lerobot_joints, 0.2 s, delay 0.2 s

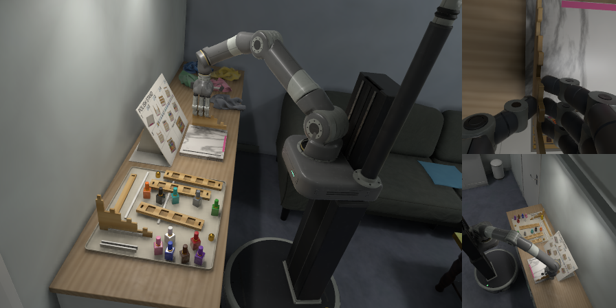R joints 59 59 5 63 -23 73 -155, 449 -571 900, -1 7 -100, 18 98 7, 0, tips 0 -13 175, 30 11 178, 0 10 178, -30 10 178. Torso joints 797. Base. Camera 558 920 1687, -16 -81 -57, -99 10 13
{"j1.pos": 58.8, "j2.pos": 59.0, "j3.pos": 4.5, "j4.pos": 62.7, "j5.pos": -22.5, "j6.pos": 72.8, "j7.pos": -154.9, "grip.pos": 0, "thumb_x.pos": 0.0, "thumb_y.pos": -12.7, "thumb_z.pos": 175.2, "index_x.pos": 30.3, "index_y.pos": 10.5, "index_z.pos": 178.1, "middle_x.pos": 0.0, "middle_y.pos": 10.4, "middle_z.pos": 177.9, "ring_x.pos": -30.3, "ring_y.pos": 10.3, "ring_z.pos": 177.7, "t1.pos": 797.0, "forward.pos": 0.0, "left.pos": 0.0, "turn_left.pos": 0.0}

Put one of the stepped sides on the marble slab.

{"j1.pos": 59.2, "j2.pos": 61.8, "j3.pos": 4.9, "j4.pos": 58.5, "j5.pos": -23.3, "j6.pos": 77.5, "j7.pos": -157.7, "grip.pos": 0, "thumb_x.pos": 0.0, "thumb_y.pos": 9.8, "thumb_z.pos": 163.2, "index_x.pos": 30.3, "index_y.pos": -3.3, "index_z.pos": 172.1, "middle_x.pos": 0.0, "middle_y.pos": -1.7, "middle_z.pos": 172.5, "ring_x.pos": -30.3, "ring_y.pos": -1.7, "ring_z.pos": 172.5, "t1.pos": 797.0, "forward.pos": 0.2, "left.pos": 0.0, "turn_left.pos": 0.0}
